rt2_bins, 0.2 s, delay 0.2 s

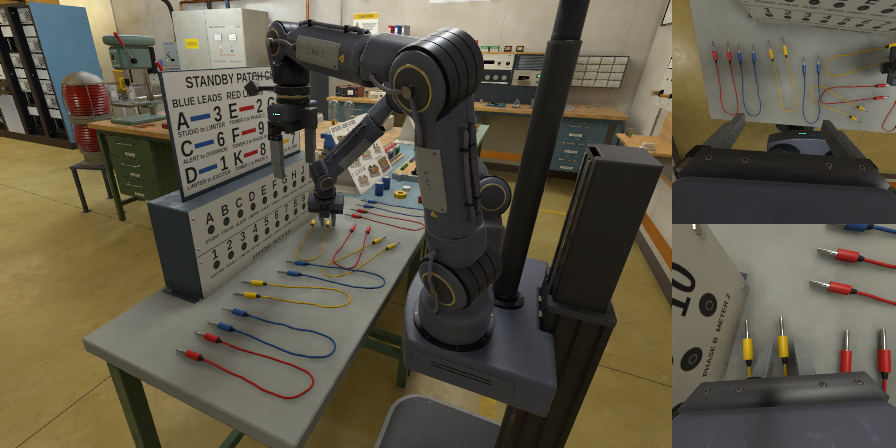R 532 -208 18, 15 -43 -89, -95 -32 0, 26. L 411 173 332, 0 0 -100, 0 -100 0, 110. Base. Camera 19 797 544, 39 -81 -43, -90 -44 1

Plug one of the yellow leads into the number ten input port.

0 128 128 128 128 128 128 254 128 128 128 128 128 128 0 128 128 128
